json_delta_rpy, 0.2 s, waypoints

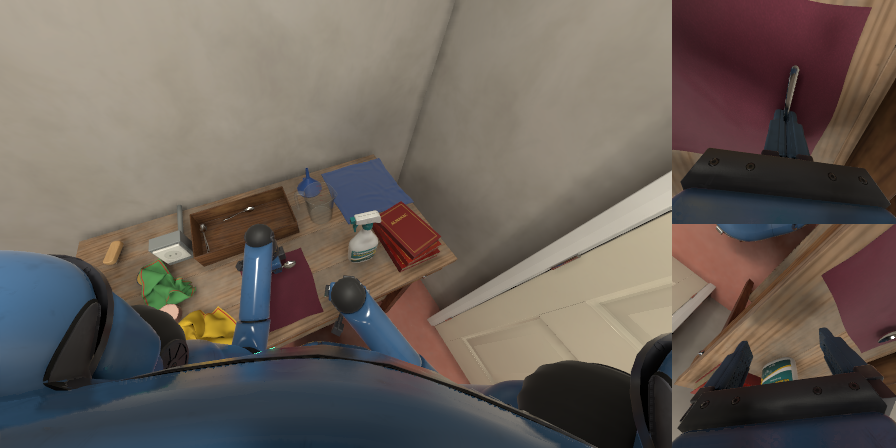R 315 0 88, 31 0 -95, 0 100 0, 94. L 391 257 24, -1 0 -100, 87 49 -1, 5. Base. Camera 101 8 790, 55 7 -83, 12 -99 0

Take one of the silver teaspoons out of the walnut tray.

{"right": {"position": {"x": 0.5, "y": 0.0, "z": 0.3}, "rotation": {"roll": -0.4, "pitch": 0.5, "yaw": 0.0}}, "left": {"position": {"x": 0.1, "y": 0.0, "z": -4.3}, "rotation": {"roll": 0.5, "pitch": -0.1, "yaw": 0.0}, "grip": 0.00}, "base": {"forward": -0.1, "left": 0.2, "turn_left": -0.1}}
